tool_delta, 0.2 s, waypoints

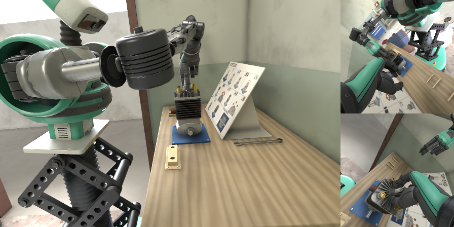R 54 136 775, 0 100 -1, -8 0 100, 25, tips 15 27 125, 23 67 125, 6 67 125, -10 40 66, -21 39 59. L 77 65 1024, 0 100 0, 34 0 94, 20, tips 15 -30 124, 24 -65 126, 7 -64 125, -10 -40 66, -21 -39 59. Base. Camera 347, -3 30 95, 100 9 0

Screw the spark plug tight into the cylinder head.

R499501501499499442490t501505500i500495500m500495500r500500500l500500500 L500500500t500500501i501500500m500500500r500500500l500500499 B500500500
